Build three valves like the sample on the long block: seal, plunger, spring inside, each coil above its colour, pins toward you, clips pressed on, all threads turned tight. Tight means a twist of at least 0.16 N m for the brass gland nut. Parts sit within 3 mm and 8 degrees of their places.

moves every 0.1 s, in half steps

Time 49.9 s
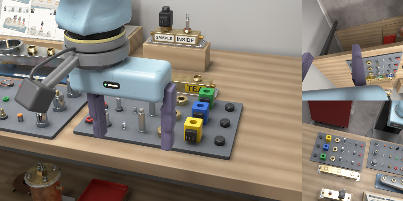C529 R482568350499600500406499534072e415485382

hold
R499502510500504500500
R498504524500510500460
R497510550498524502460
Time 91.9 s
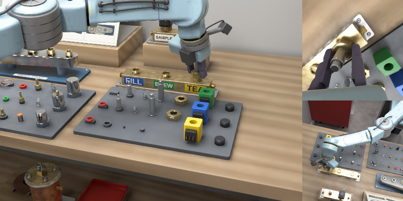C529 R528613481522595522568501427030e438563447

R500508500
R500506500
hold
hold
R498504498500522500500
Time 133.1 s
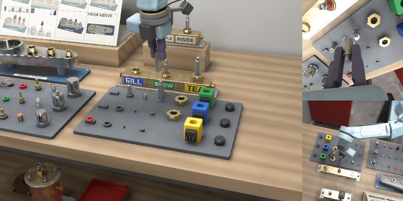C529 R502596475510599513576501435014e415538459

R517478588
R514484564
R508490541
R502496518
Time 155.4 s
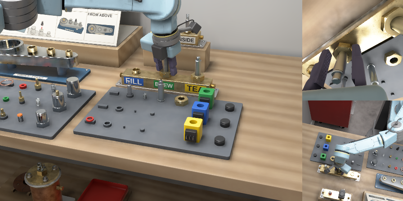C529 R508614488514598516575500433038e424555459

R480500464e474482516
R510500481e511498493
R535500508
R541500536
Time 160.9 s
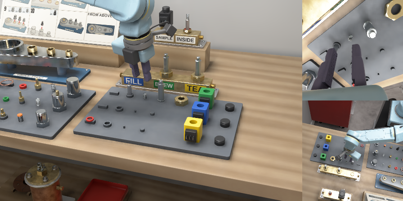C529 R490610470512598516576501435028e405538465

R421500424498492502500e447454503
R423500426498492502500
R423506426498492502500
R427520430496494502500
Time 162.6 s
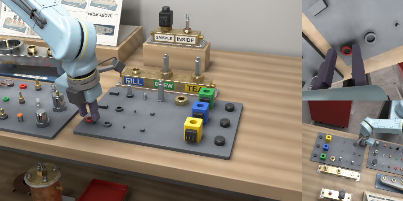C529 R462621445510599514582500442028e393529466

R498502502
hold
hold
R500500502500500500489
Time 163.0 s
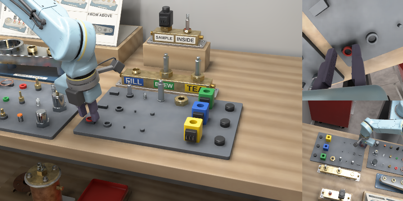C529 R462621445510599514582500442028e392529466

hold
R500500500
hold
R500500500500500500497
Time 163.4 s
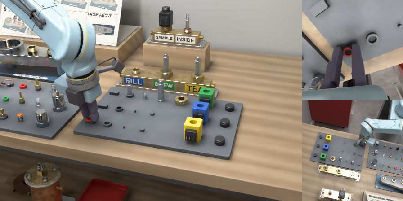C529 R462621445510599514582500442017e392529466

R500500500
hold
R500500500500500500496
R500500500500500500508
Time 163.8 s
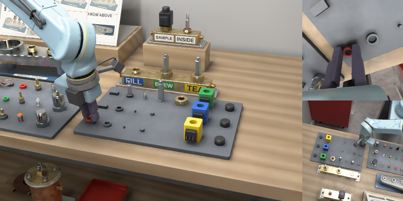C529 R462621445510599514582500442017e392529466

hold
hold
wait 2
R502490504
R505480513
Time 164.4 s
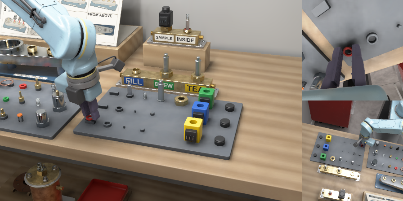C529 R462619446510599514582500442017e392529466

R516474536e492500503
R528474559e493510507
R536476580500498500500e497518510
R541478589e505522509
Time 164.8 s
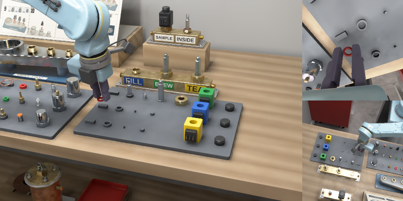C529 R467615457509599514582500443017e391530467

R543478593500498500500e511526507
R541478589e518528506
R541478589502498500500e524528504
R541482591
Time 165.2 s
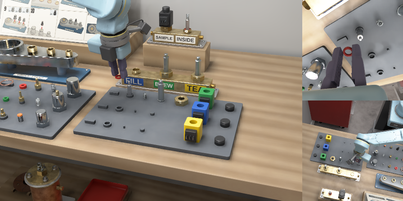C529 R477610477509599514582501443017e394536468

R540492586
R535502576500498498500
R527508555
R517510534
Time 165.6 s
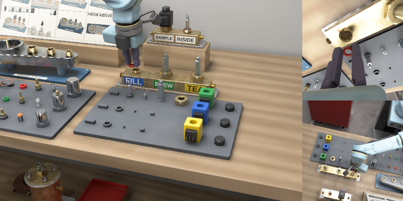C529 R484609493509599514583500444017e402544468

hold
R502502504
R500500500
hold
hold
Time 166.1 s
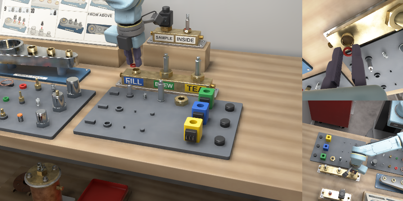C529 R485610494509599514583500444017e403545468

hold
hold
R500500498
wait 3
R501506506
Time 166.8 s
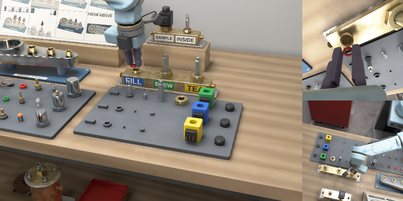C529 R485610494509599514583500444017e403545468

R505512511
R507514513
R507510509
R503506506
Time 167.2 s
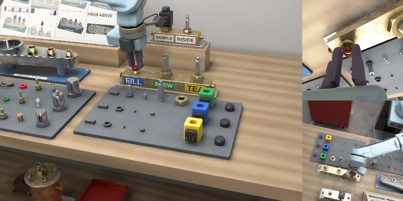C529 R487613496509599514583500444017e405548468

R502506504
hold
R500504500
R500504500
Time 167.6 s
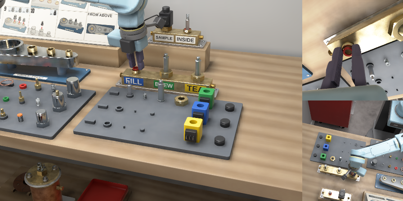C529 R487614497509599514583500444017e405549468

R500504500
hold
hold
R500502500500500502510
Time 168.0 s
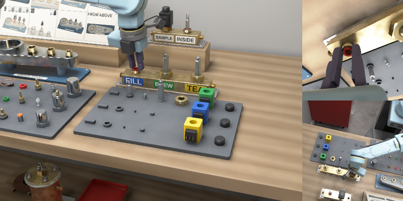C529 R487614497509599514583500444017e405549468

R500502500500500502505
hold
hold
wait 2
R500498500
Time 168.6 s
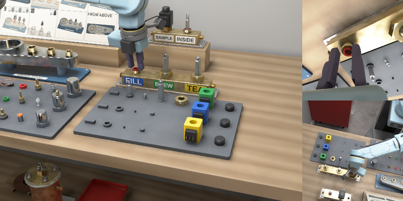C529 R487614497508599514583501444022e405549468

R502496500
R500492500
R498492502
R497496506500500498487
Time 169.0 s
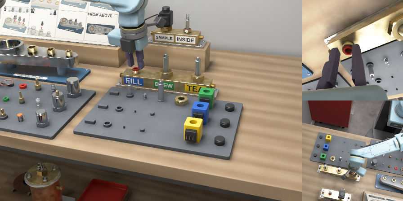C529 R487613497508599514583501444022e405548468

R497500506
R498504504500500500500
R500508502
R500510502
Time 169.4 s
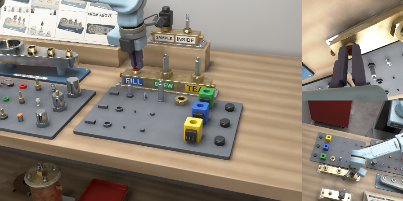C529 R486613498509599514583501444008e405549468

R500508502
R502506504
R503506506
R504502500500500500513
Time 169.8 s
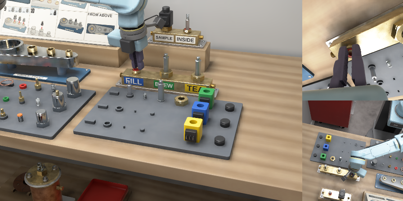C529 R487614498509599514583500444008e405550468

R499496488
R497492466500498500500
R492486441500494500500e482468498
R488486422500494500500e480460496
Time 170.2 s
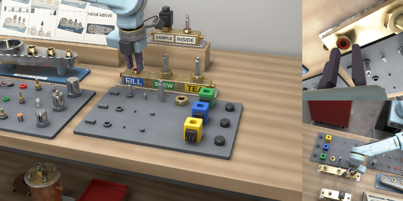C529 R486613491509599514584500446021e404546468

R486488416500494500500e485456492
R489490429500494500500e491462491
R493494451
R495498473
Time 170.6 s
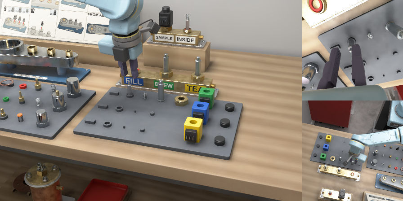C529 R484610477508598515586501449021e401538466

hold
R500500498
hold
hold
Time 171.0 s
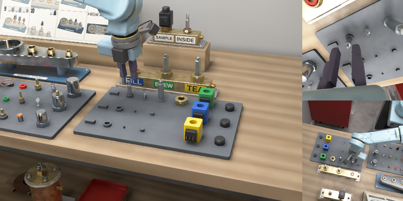C529 R483610475508599515586501449021e401537466

R500510500
R500522500
R500528500
R498526502
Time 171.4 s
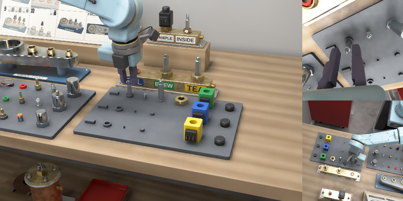C529 R483614475508599515586501449021e401539467

R498522502
R498516502
R498510500
R498506502
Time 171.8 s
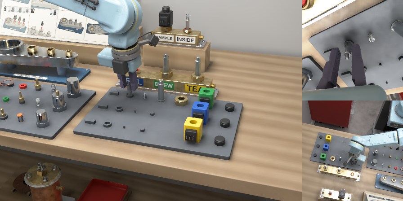C529 R483618476508599515586500449021e401541468

R498502502
R498500502
R498500500500500500487
hold
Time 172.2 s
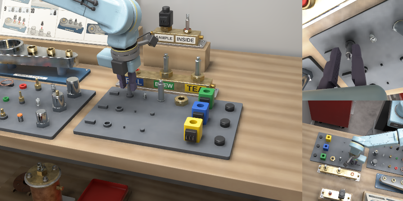C529 R482618476508599515586500449017e401541468

R500500500
hold
hold
hold
R500500500500500500497
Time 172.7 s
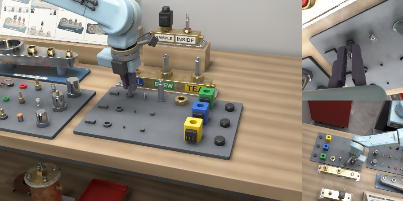C529 R482618476508599515586501449010e401541468

hold
hold
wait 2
R500486500
R502472504
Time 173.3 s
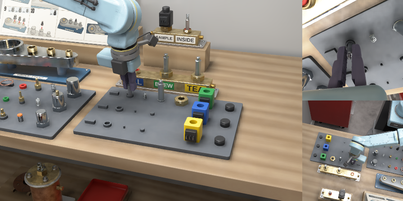C529 R482617476508599515586501449010e401541468

R502458522500498500500
R504452543500494500500
R508456565500490500500
R511466575500490500500
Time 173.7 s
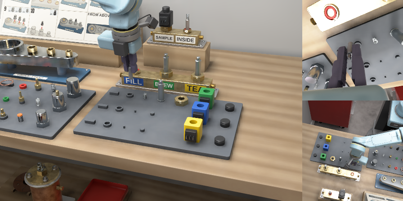C529 R483609482508599515588501452010e401538466

R508480565500492500500
R502488540500494500500
R502494516
R502500504
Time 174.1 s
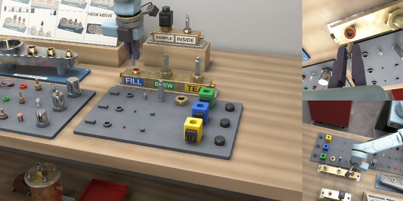C529 R485605494507599515590501457010e404540466

hold
hold
hold
R503506506500500498500
R505512513
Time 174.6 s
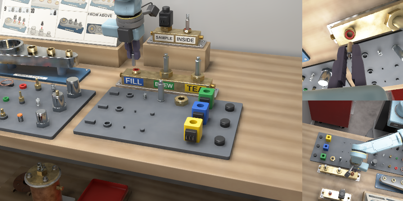C529 R485605495507599515590500457010e404541466

R505514513
R505510509
R503508506
R502508504
